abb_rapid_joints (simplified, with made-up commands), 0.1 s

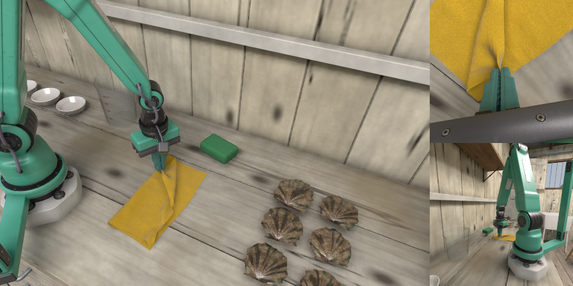R joints 1 13 140 27 72, 288 -5 34, 1 0 -100, -96 -29 -1, 2. Camera 230 -590 607, 26 71 -65, 95 -32 3
MoveAbsJ [0.9,13.3,139.7,26.6,72.4], v10, fine, tool0;
g_MoveTo 1.8;

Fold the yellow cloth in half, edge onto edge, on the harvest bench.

MoveAbsJ [1.5,13.0,134.6,32.1,92.3], v300, fine, tool0;
g_MoveTo 1.9;
